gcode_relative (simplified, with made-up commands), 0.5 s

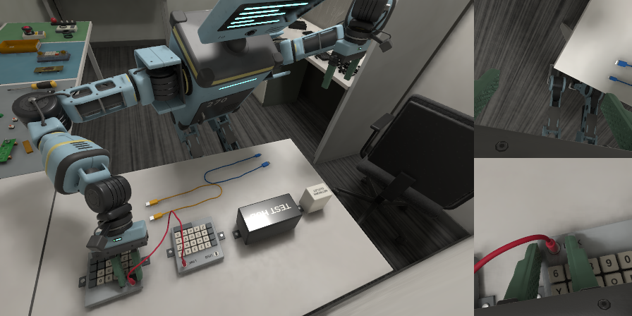R 532 -550 39, 64 -17 -75, -26 -96 -1, 27. L 429 216 311, 0 0 -100, 0 -100 0, 110. Base. Camera 776 -466 628, -53 44 -73, 58 81 8

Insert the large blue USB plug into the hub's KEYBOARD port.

T1 G91 G1 X-19.7 Y7.9 Z34.8 A0.7 B0.2 C0.0 S27.3
